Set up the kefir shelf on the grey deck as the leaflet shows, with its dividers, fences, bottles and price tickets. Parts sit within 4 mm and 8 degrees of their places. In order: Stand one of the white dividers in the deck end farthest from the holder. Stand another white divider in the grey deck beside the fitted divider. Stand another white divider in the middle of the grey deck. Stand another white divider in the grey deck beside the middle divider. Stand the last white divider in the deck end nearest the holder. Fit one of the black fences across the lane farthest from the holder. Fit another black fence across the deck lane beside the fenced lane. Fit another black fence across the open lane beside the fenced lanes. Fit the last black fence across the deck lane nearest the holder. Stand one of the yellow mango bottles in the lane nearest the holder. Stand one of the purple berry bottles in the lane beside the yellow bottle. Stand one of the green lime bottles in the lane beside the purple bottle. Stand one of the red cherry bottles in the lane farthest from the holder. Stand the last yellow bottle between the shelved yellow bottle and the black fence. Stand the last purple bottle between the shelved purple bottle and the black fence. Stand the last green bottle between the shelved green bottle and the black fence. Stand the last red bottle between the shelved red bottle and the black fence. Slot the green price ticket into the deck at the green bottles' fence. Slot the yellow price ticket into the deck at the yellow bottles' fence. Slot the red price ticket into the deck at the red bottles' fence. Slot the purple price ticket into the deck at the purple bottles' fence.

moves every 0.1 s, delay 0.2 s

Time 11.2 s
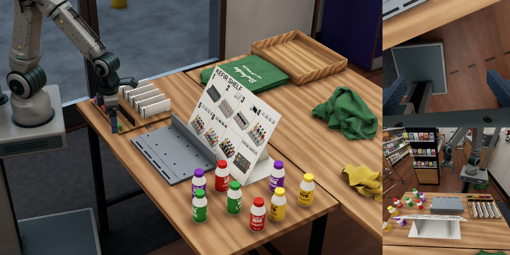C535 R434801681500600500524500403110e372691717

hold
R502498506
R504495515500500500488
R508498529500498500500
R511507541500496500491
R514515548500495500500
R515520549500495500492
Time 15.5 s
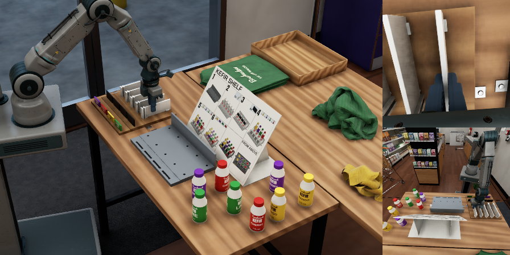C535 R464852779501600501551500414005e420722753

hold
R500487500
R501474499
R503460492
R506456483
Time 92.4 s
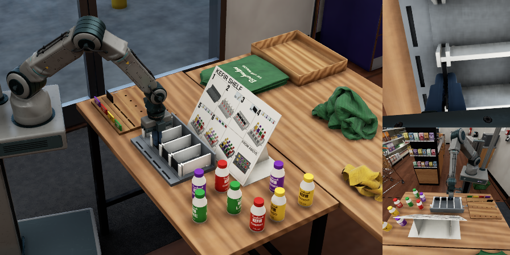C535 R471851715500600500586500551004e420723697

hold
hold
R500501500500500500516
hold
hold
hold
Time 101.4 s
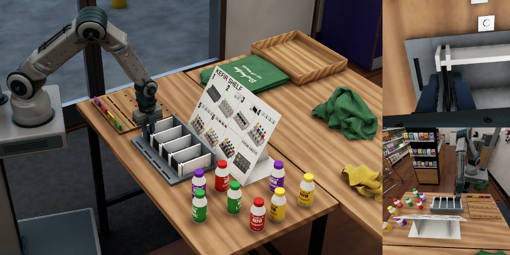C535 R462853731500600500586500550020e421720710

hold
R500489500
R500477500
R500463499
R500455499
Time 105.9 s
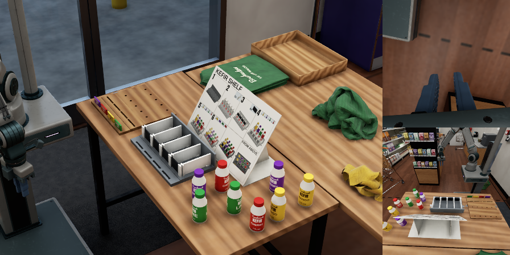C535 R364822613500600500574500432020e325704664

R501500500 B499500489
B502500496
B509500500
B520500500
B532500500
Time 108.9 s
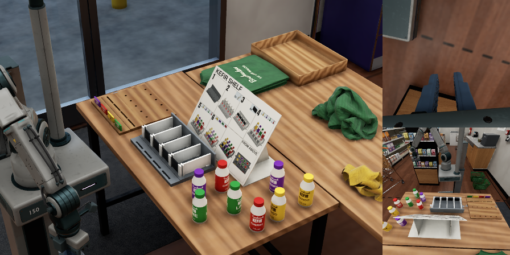C535 R421822539500600500581500442020e374704585

R500500501 B514501574
B515501579
B516501583
B517501586
B517502588
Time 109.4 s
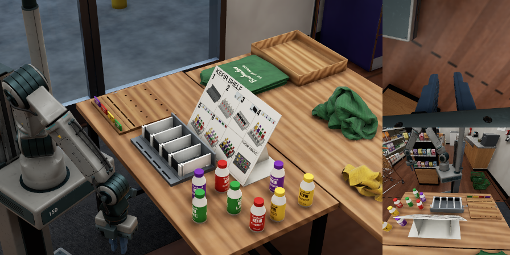C535 R453822552500600500594500465020e395704584

B517502589
B517502589
R500499501 B517502586
B516502585
B516502582
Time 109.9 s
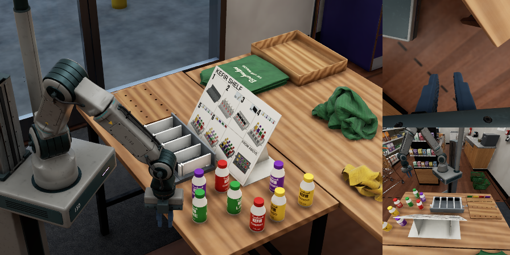C535 R485822578500600500600500495020e420704591

B515502579
B514502575
B513502570
B512501565
R500500499 B511501558
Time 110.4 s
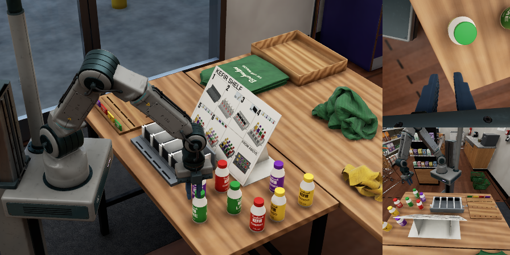C535 R506822610500600500597500524020e440704604

B510501551
B509501544
B507501536
B505501528
R499500499 B503501520
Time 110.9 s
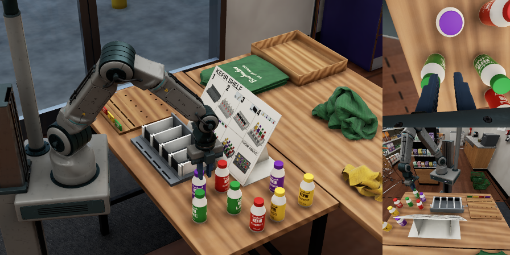C535 R515822633500600500591500541020e452704616

B501501511
R500500499
hold
hold
hold
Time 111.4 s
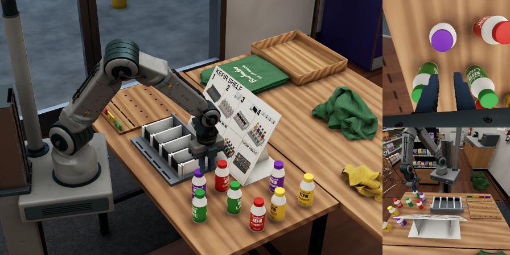C535 R516822639500600500589500546020e455704619

R504494499 B500500500
R509489498500501500504
R515489497500507500500
R518494496500514500503
R520498496500517500500
R521500496500518500503
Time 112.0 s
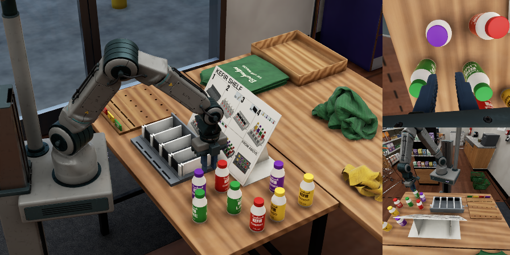C535 R519819638500600500590500543024e455704619

R521501496500517500500
R520502495500515500503
R520502496500514500500
R521502496500514500503
R521502496500514500500
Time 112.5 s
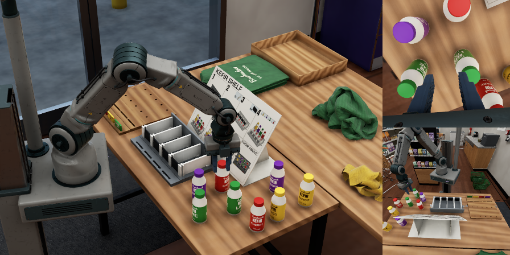C535 R530819636500600500599500514033e461708620

R520503495500514500503
R520503496500514500500
R520503496499514500503
R521502496499514499500
R520502495500515499503
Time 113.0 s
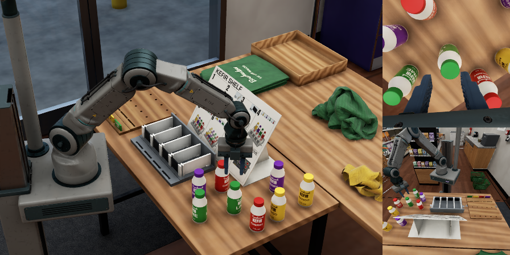C535 R540820634500600500599500489039e468714621

R520502495500515500500
R521503496500514500503
R521503496500514500500
R520502496500514500503
R520502495500514500500
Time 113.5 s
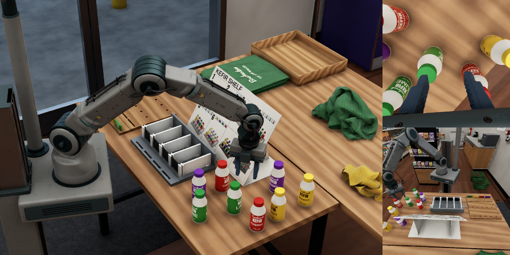C535 R550821631500600500593500464048e475720623

R521502496500514500503
R521503496500514500500
R521502496500514499503
R520503496500514499500
R520503496500515500504
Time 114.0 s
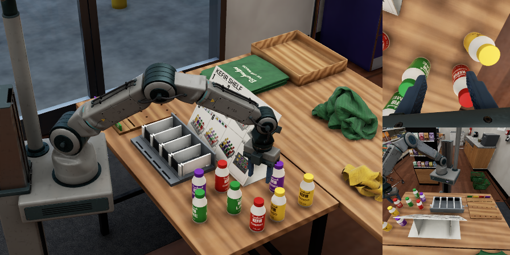C535 R561822629499600500582500442054e482727624

R520503495500516500500
R521504496500517500503
R520505496499517500500
R519507496499515500500
R515510497500510499500
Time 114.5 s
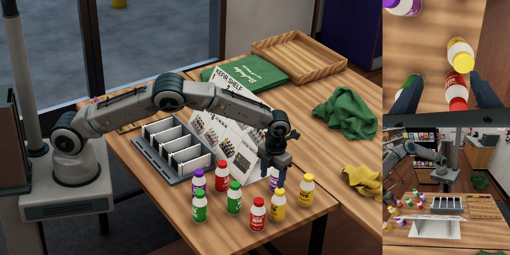C535 R571824627500600500563500422064e488737627

R511511497
R506507498
hold
hold
hold
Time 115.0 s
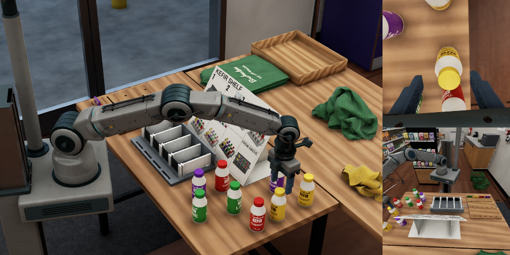C535 R578828625500600500551500414064e493747628

R497507497
R495513494500500501488
R496515495
R499513498
R500509500
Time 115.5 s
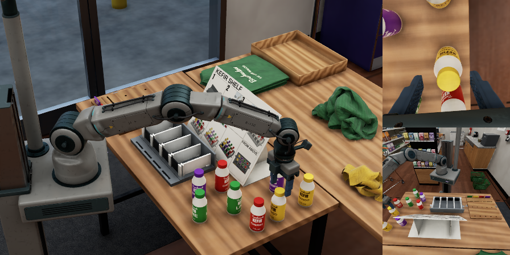C535 R577830624500600500551500414063e493747627

R500505500
hold
R500501500
R500500500500500500476
hold
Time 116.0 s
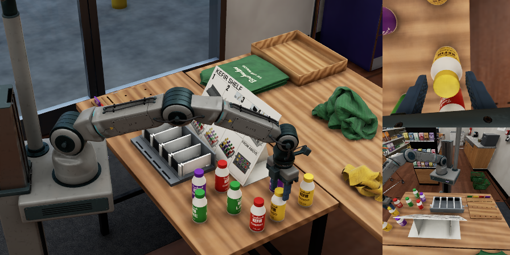C535 R577835624500600500551500414052e494749627

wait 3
R500500500500500500494
hold
hold
R499486501
R497472504
R490461515
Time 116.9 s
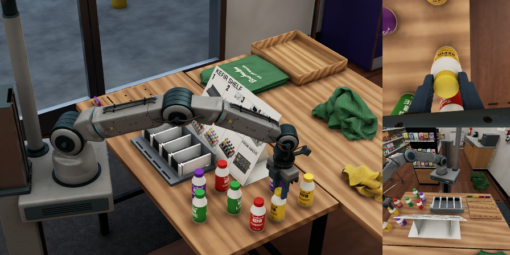C535 R577835624499600500551500414032e494749627

R481462528
R474471540
R470483547
R467492549
R467493550
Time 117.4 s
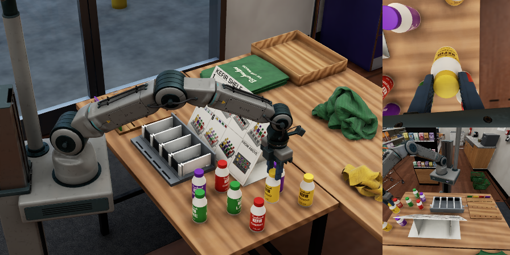C535 R571819634500600500551500414032e487734631

R466492549e481475518
R467492550e481478518
R467492549e482480519
R467492549
R467492549
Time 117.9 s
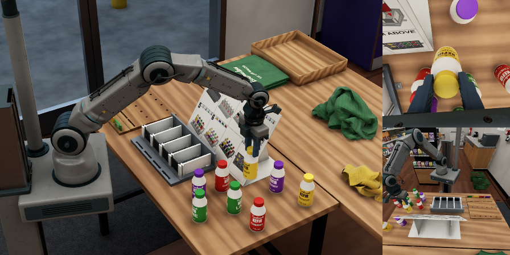C535 R554816659500600500551500414032e477720642

R467493550
R467493550
R467493549
R467493549
R467493549
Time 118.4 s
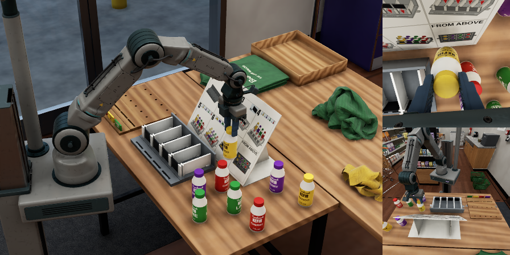C535 R538813685500600500551500414032e468712653

R467492549
R466493548
R464493547
R462493545
R460492543
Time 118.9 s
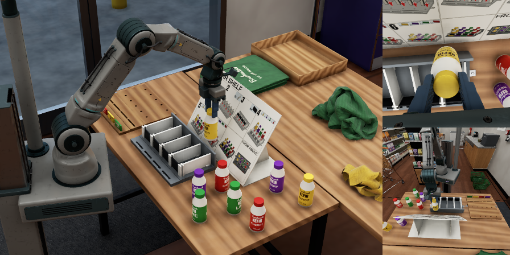C535 R521809710500600500551500414032e461708663

R458493541
R456493540
R455494538
R457504535
R461518531
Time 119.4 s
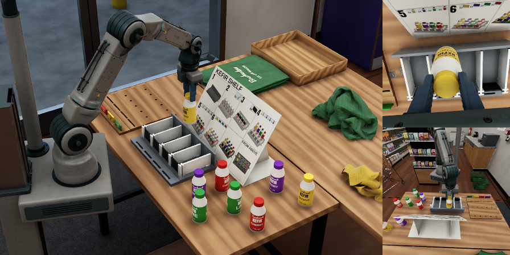C535 R501806732500600500551500414032e452706673

R474536520
R487547510
R497545502
R500534499
R500517499
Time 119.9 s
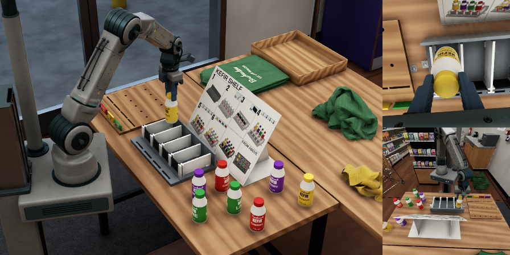C535 R485818746500600500551500414032e451709683

hold
hold
hold
hold
R499504498
R498509497e504503499
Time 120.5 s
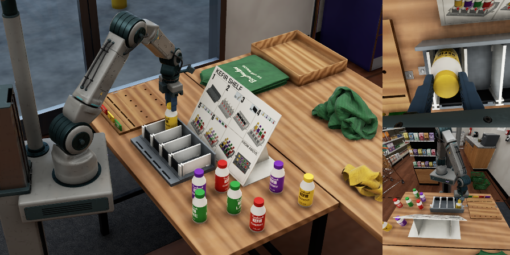C535 R485827746499600500551500414032e453713686

R498510497
R499506499
hold
hold
hold
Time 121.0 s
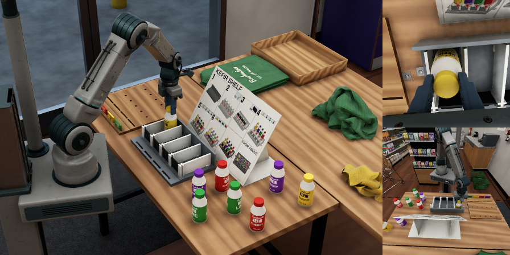C535 R484831745499600500551500414033e455714686

R501500500501500500517
hold
R500500499
hold
hold
hold
